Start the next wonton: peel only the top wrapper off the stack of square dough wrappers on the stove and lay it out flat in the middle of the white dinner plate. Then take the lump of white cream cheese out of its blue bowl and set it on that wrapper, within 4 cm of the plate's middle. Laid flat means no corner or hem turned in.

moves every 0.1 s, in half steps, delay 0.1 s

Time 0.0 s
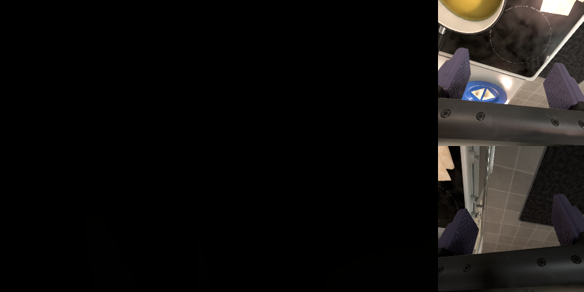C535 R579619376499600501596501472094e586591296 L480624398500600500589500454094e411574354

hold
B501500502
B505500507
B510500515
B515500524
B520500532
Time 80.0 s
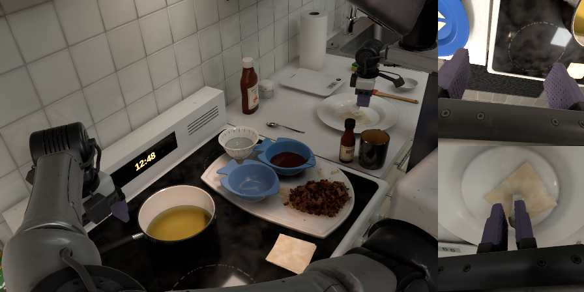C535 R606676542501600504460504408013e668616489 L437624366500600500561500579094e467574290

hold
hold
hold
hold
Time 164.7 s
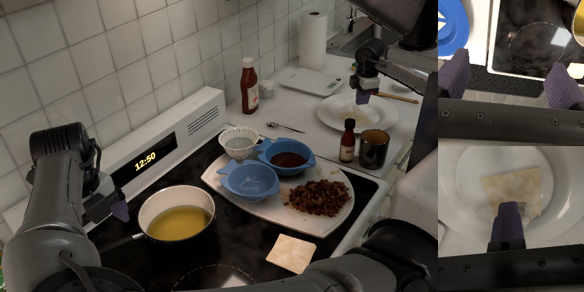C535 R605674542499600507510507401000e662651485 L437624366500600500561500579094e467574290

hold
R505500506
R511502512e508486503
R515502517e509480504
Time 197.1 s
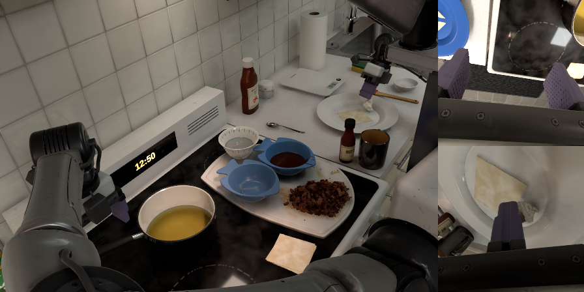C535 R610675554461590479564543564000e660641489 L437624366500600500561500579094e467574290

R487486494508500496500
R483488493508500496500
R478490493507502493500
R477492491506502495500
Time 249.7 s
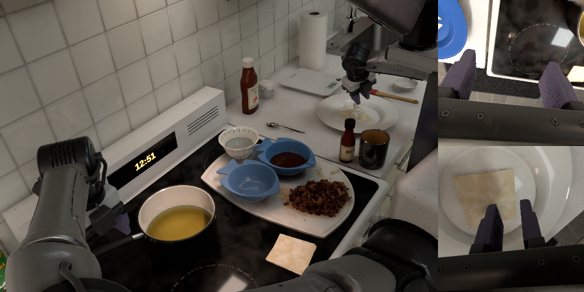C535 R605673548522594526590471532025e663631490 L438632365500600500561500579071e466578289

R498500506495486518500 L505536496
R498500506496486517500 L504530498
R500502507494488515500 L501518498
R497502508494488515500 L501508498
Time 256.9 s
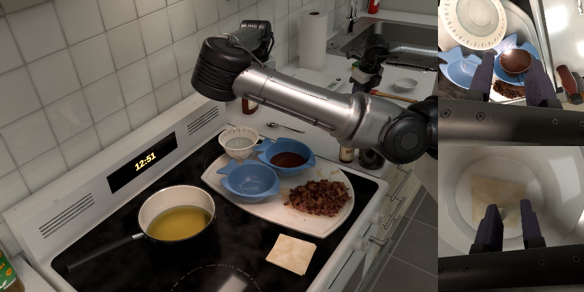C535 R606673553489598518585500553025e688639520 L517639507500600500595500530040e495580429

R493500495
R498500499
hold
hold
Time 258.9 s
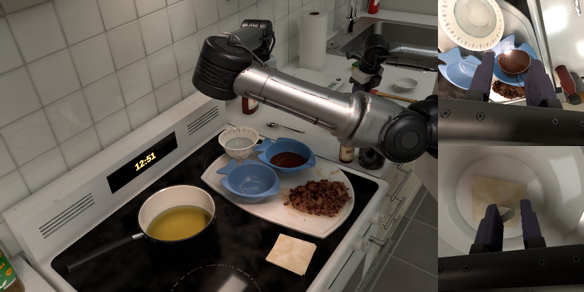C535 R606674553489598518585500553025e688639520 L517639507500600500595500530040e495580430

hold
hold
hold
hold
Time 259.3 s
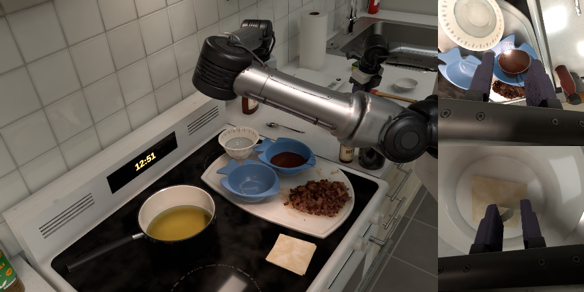C535 R606674553489598518585500553025e688639520 L517639507500600500595500530040e495580430

hold
L506502509503494502490
L516506518505486503500
L526510530508478506500
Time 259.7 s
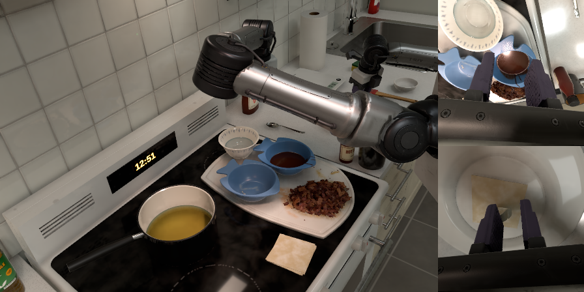C535 R606674552489598518585500553025e688639520 L518640509499600501594501533040e495580430

L530510538513474506500
L532512541514470507500
L532516541516468509500
L532520541516466509500
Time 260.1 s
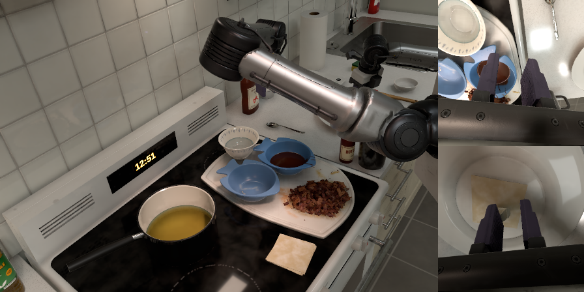C535 R606674553489598518585500553025e688639520 L525643517492599510585502553030e501572440

L531522540514468507500
L531526540513468509500
L531532540514468512500e539480563
L534542543513468513500e534500571
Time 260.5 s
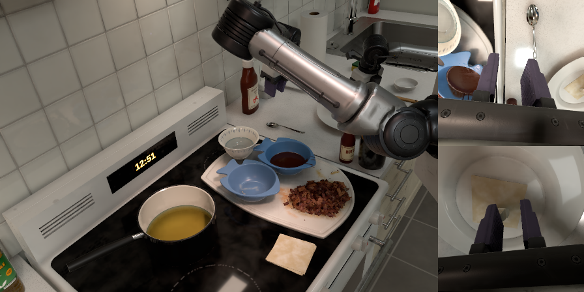C535 R606673553489598518585500553025e688639520 L531648526482597517570501572030e509567452

L534554543513468513500e526524579
L532562541513470513500e519540576
L527562535511472512500e516548572
L521550526508478510500e518536556
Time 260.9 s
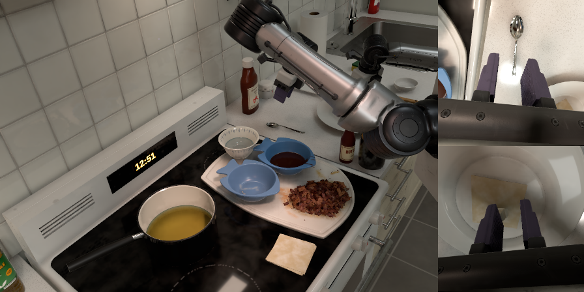C535 R606674553490598518585500553025e688639520 L538660534469593519553501585030e514574467

L515534517507486507500
L507518507504494505500
L501506503
hold
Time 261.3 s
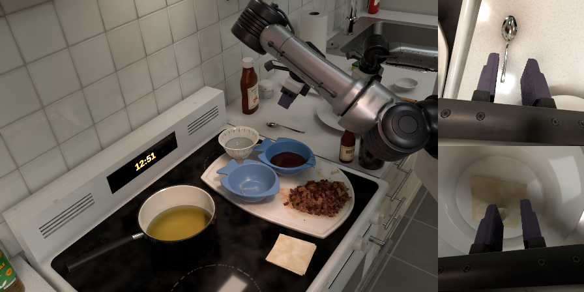C535 R606673553489598518585500553025e688639520 L540665536464591519547500588030e517576473

hold
L508516496499498497500
L515534489499498494500
L522550486497498493500
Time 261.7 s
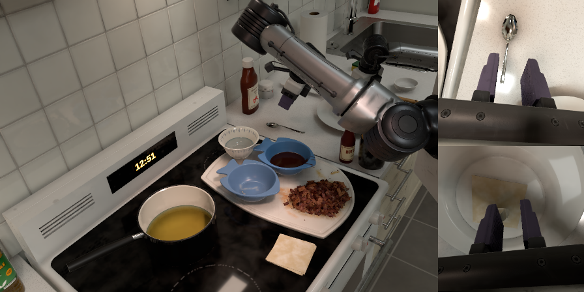C535 R606673553489598518585500553025e688639520 L541668535465592519547500589030e517577474

L523556484496498492500
L525562485496498492500
L518562488
L510554492499498497500
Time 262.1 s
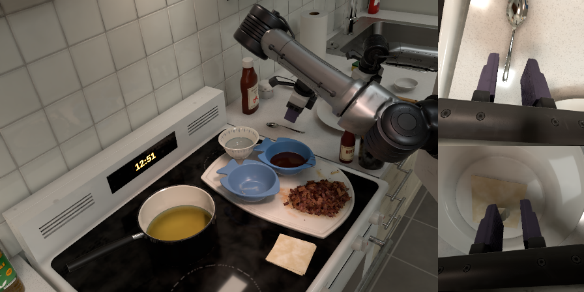C535 R606674553489598518585500553025e688639520 L545680533469594516545500589030e518583479

L505542496
L503530499
L500522500
L500512500
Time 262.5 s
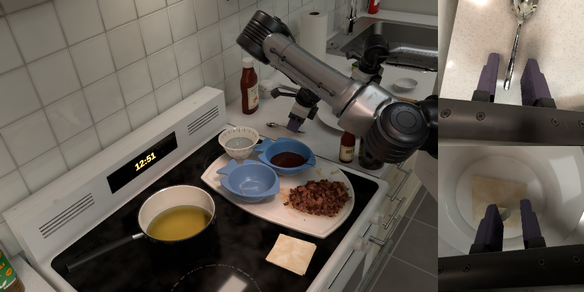C535 R606674553489598518585500553025e688639520 L546687532470594516545500589030e519587482

hold
hold
hold
L499500502
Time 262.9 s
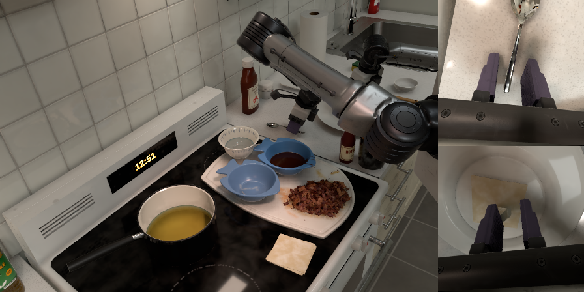C535 R606674553489598518585500553025e688639520 L546688532470594516545499589030e519588482

L499502502
L500504500
L500506500
L500506500
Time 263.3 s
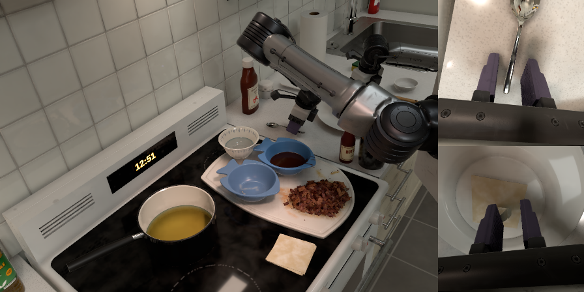C535 R606674553489598518585500553025e688639520 L546688532470594516545499589030e519588483

L500504500
L500504500
L500506500
L500500500
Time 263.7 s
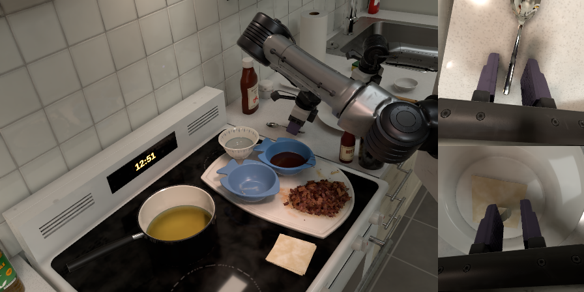C535 R606673553489598518585500553025e688639520 L546689532470594516545500589030e519588483

hold
hold
hold
hold
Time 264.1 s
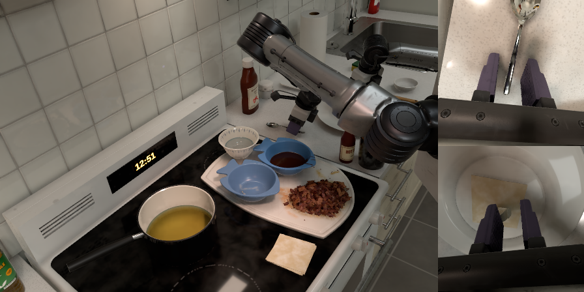C535 R606674553489598518585500553025e688639520 L546689532470594516545500589030e519588483

hold
hold
L500498500
hold
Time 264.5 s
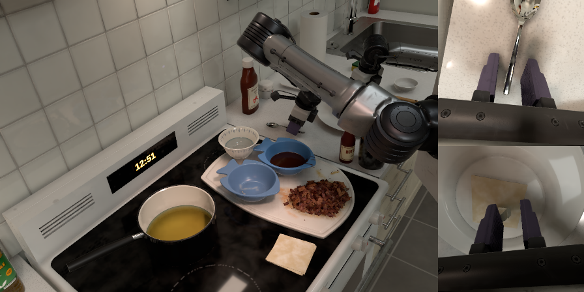C535 R606674553489598518585500553025e688639520 L546689532470594516545499589030e519588483

hold
hold
hold
hold
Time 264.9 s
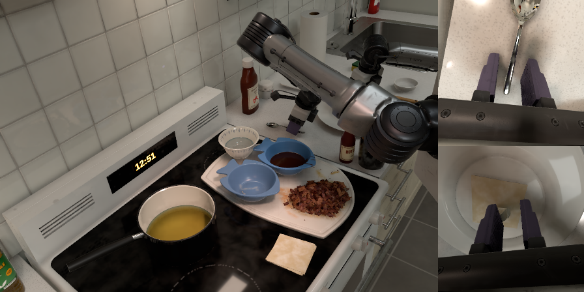C535 R606674553489598518585500553025e688639520 L546689532470594516545499589030e519588483

L500502500500500500470
hold
L500502500
hold
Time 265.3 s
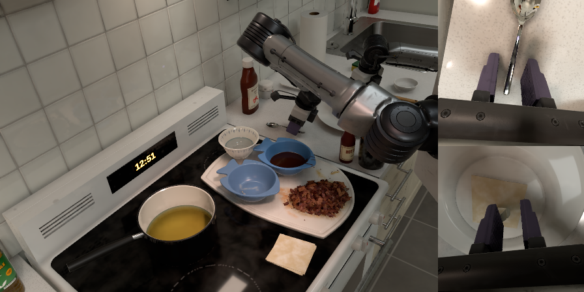C535 R606674553489598518585500553025e688639520 L546689532470594516545500589023e519588483

hold
hold
hold
hold
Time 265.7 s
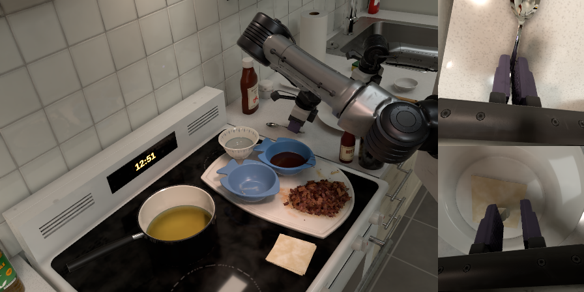C535 R606674553489598518585500553025e688639520 L546689532470594516545499589007e519588483

hold
hold
L500494500
L501484498
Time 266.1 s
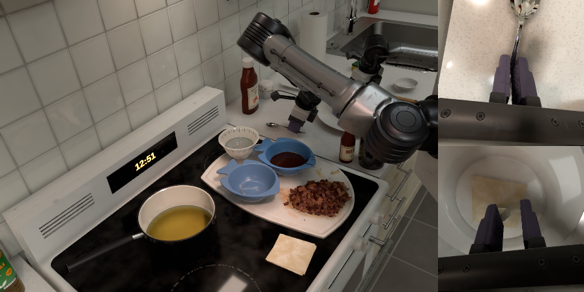C535 R606674553489598518585500553025e688639520 L546689532470594516545499589007e519588483

L500472500
L500464500
L500454500
L500448500
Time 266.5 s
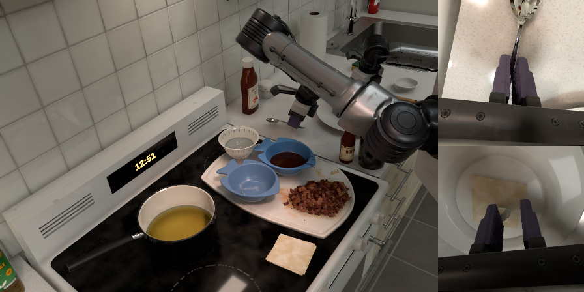C535 R606674553489598518585500553025e688639520 L546682532470594516545499589007e519584480

L500454500
L498466499
L500482500
hold
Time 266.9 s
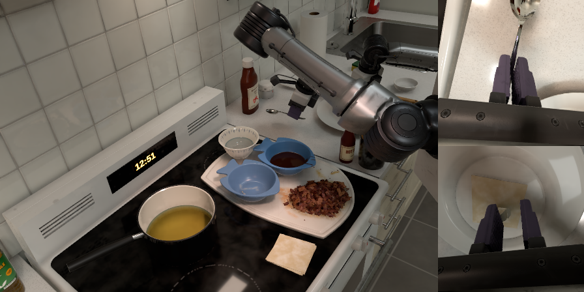C535 R606674553489598518585500553025e688639520 L546674532470594516545499589007e518580477

hold
hold
R493500500499500502500 L501500503500510500500
R485502497498498503500 L501498506498520499500
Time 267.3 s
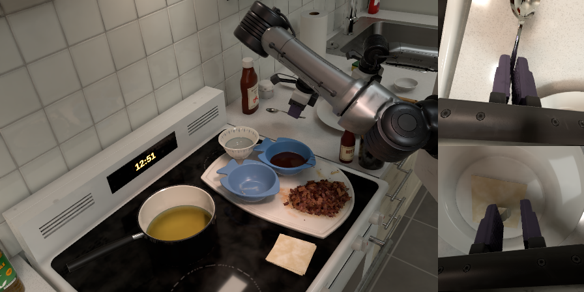C535 R606674553489598517585500553025e688639520 L546674532470594516547500588007e518580477

R481502496497498505500 L503496509498528499500
R481502496495498507500 L505496511498534499500
R482500498497498505500 L508496513500538500500
R483502496498498506500 L509496511500540500500
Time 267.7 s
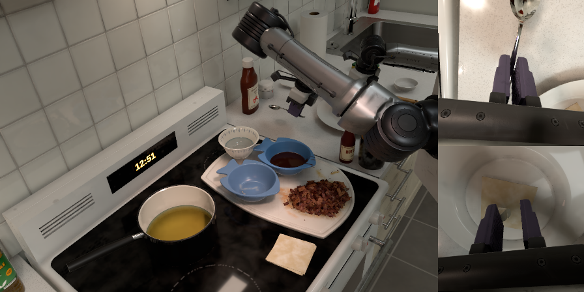C535 R602674552485598515584505554025e685640519 L547673534475594522566500575007e517580475

R485504497497498508500 L508494510498540499500
R492508497493496510500 L508496510498540499500
R501508498494496508500 L508496513498540499500
R510510500495498507500 L508496513500540500500
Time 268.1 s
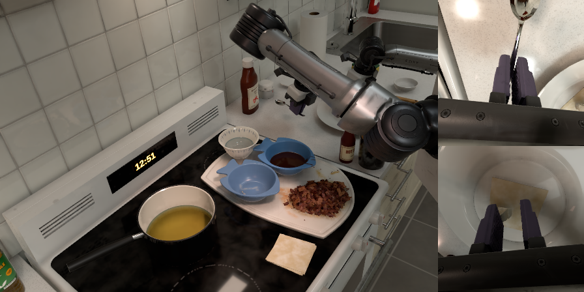C535 R600675551479597511582511556025e685642519 L549673537483595527585501553007e515580474

R514510500495500507500 L509496511500540500500
R514510500495498507500 L509496511498538499500
R512510501495498507500 L509496511498538499500
R512510501495498507500 L509496511498540499500
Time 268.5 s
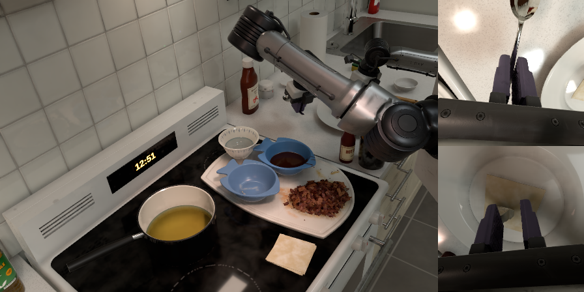C535 R603677551475596508581517556025e690645518 L551672539491595529596501528007e514581473

R513510499495498507500 L510498510498540499500
R514510500497498505500 L510498510498540499500
R514510500497500505500 L510498510500540500500e491516499
R513510499497500505500 L510498510500540500500e491516499
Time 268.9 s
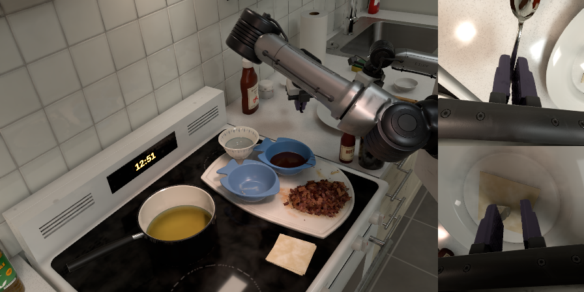C535 R605679551471595505580521556025e693647518 L553671541500595530600500499007e512582472

R511510498495498507500 L512498511498540499500e494514501
R512510501495498507500 L512498511497538501500e497514505
R513510502498498506500 L512500511499538502500
R512510501498500506500 L513500509500540500500
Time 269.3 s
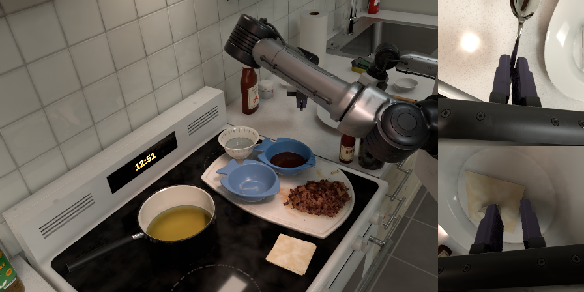C535 R608681551466594502578526557025e697650517 L555671543508596527596501471007e511585473

R511514498497500505500 L514500507498540499500
R510512500497498505500 L514500507497540501500
R507506500498498503500 L514500507500540500500
L514502507500540500500
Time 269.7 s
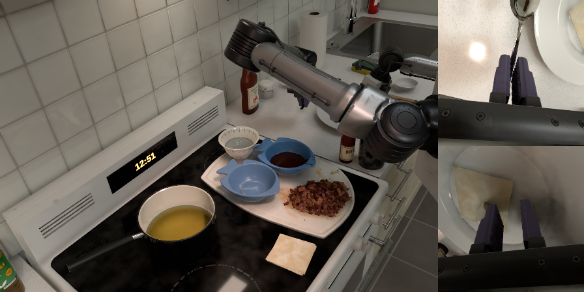C535 R610683551463593500577530557025e700652516 L558671545515596523584500445007e511588474

L514502505499540502500
L512500503499540502500
L514500505500540500500e511500512
L511500505500538500500e511502512
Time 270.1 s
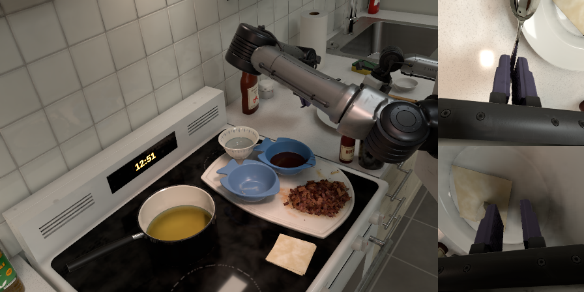C535 R610683551463593500577530557025e700652516 L561672546520596517565500424007e512591476

L514500505499538502500
L512502503499540502500
L513500502499540502500
L512500503499540502500e514498515
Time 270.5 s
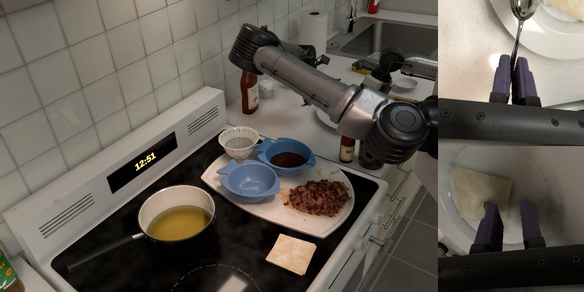C535 R610683551463593500577530557025e700652516 L563672546523597511544500410007e513592478

L512500503499540502500e518494517
L512502503500540500500e511504515
L512502501500538500500
L512502501499536502500
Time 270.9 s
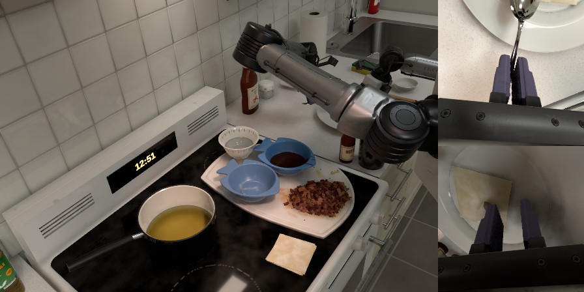C535 R610683551463593500577530557025e700652516 L566672547525597503514500401007e516593482

L509500501499530502500e514500512
L506500502500522500500e512494508
hold
L500500500500504500500
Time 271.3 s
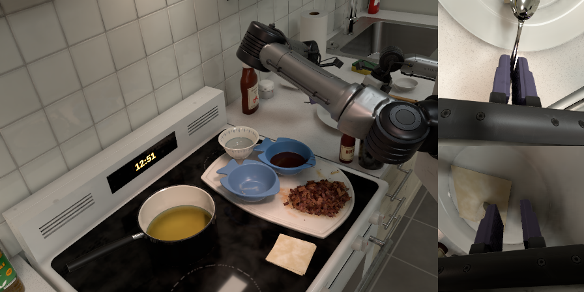C535 R610683551463593500577530557025e700652516 L568672547525597499498500400007e518593484

hold
hold
hold
L516502491499488502500
L531504480501478503500
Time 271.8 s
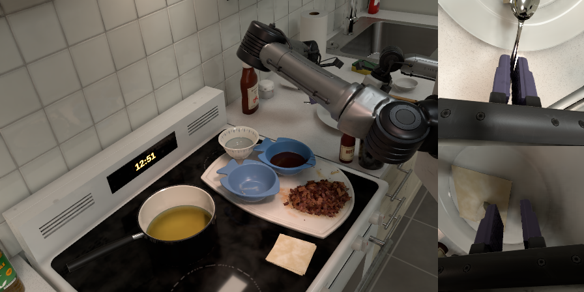C535 R610683551463593500577530557025e700652516 L568672547524597499498500400007e519592484

L541504472499472504500
L542504473499472504500
L542504473499470504500
L542506473499470504500
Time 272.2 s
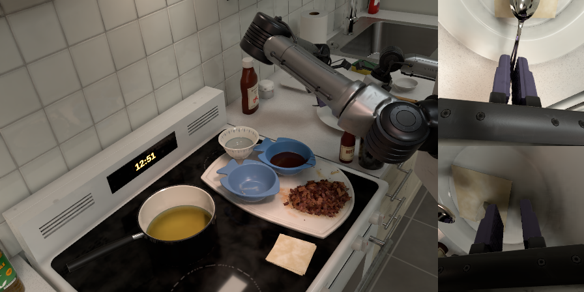C535 R610683551463593500577530557025e700652516 L576673542521598503517500402007e523586485

L539510475501474503500e522484510
L531516480499478502500e510502510
L518516488e503510507
L508514496500496500500e501512506
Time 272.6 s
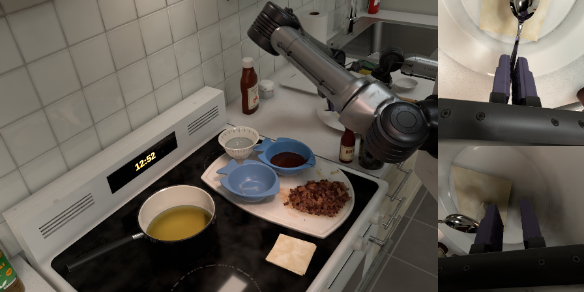C535 R610683551463593500577530557025e700652516 L583675537518598506535500406007e526584487

L503512499e499512504
L500510500e498510503
L500510500e499508504
L500510500e499510504
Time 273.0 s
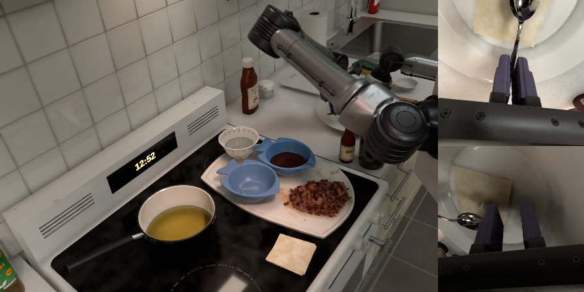C535 R610683551463593500577530557025e700652516 L584678537518598507535500406007e526586488

hold
hold
hold
hold
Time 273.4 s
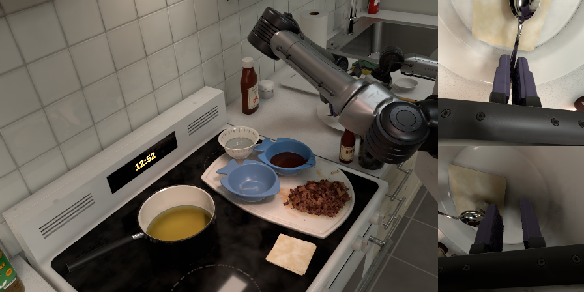C535 R610683551463593500577530557025e700652516 L584679537518598507535500406007e526587488

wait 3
R502492501
R504484501
R507472500
R513466499
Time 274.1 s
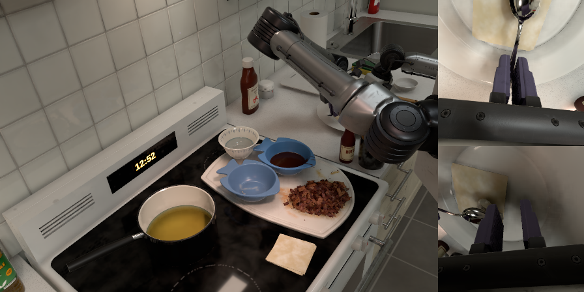C535 R611680551463593500577530557025e701651517 L584679537518598507535500406007e526587488

R519458501504502498500
R526456501507502493500
R530454501508502491500
R530454501507502493500
